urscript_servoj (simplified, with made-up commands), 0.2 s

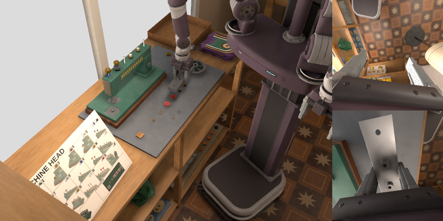R joints 35 36 48 105 -2 -9 -58, 264 -332 123, 1 0 -100, -41 91 0, 48. L joints 36 -15 39 104 0 52 -36, 294 359 432, 0 0 -100, 0 100 0, 94. Torso joints 935. Base. Camera 1072 623 1230, -41 -55 -73, -80 60 -1
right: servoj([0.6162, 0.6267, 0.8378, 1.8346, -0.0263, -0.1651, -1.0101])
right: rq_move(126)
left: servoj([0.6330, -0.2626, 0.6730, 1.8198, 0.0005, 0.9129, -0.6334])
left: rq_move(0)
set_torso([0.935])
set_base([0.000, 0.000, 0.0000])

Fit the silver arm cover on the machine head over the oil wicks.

right: servoj([0.6495, 0.5880, 0.7023, 1.8493, 0.0377, -0.0048, -1.0945])
right: rq_move(153)
left: servoj([0.6327, -0.2720, 0.6950, 1.8095, 0.0005, 0.9102, -0.6331])
set_torso([0.938])
set_base([0.000, 0.000, -0.0001])
